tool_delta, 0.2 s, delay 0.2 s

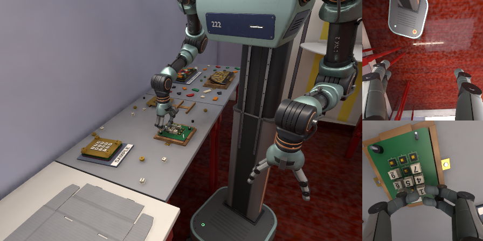R -104 579 870, 0 100 0, -60 0 -80, 7, tips 0 -15 130, 12 11 132, -12 7 130. L 250 505 431, 0 100 0, 86 0 -51, 126, tips 0 75 145, 12 -74 147, -12 -74 147. Base. Camera 621, -3 53 85, 100 6 0

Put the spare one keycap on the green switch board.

R500500504500500499493t500503498i500495498m500500500 L500500500500500500500 B500500500
